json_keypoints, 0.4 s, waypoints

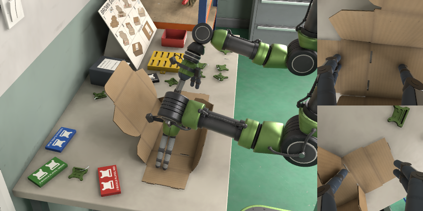R 492 -173 53, 7 -10 -99, -37 -93 7, 106, tips 0 -62 145, 12 61 147, -12 61 147. L 495 106 17, 15 2 -99, 1 -100 -2, 126, tips 0 75 145, 12 -74 147, -12 -75 146. Base. Camera 278 985 868, 21 -77 -60, -97 -26 -1
{"right": {"points": [483.5, -160.9, 171.6, 514.9, -114.9, 48.0, 468.5, -231.7, 57.0], "thumb": [0.0, -61.8, 145.4], "index": [11.5, 61.4, 146.8], "middle": [-11.5, 61.1, 146.7]}, "left": {"points": [476.8, 103.8, 135.4, 495.6, 33.0, 15.6, 493.8, 179.0, 18.0], "thumb": [0.0, 75.5, 145.3], "index": [11.5, -74.1, 146.5], "middle": [-11.5, -74.6, 146.4]}, "base": [0.0, 0.0, 0.000]}

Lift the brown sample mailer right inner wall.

{"right": {"points": [493.2, -206.7, 154.4, 499.7, -162.2, 34.4, 493.0, -251.8, 34.5], "thumb": [0.0, -41.9, 141.5], "index": [11.5, 43.2, 144.8], "middle": [-11.5, 42.3, 144.1]}, "left": {"points": [475.9, 104.2, 119.4, 493.9, 37.2, -0.4, 493.2, 175.3, 1.8], "thumb": [0.0, 63.6, 149.3], "middle": [-11.5, -47.6, 153.3]}, "base": [0.0, 0.1, 0.001]}
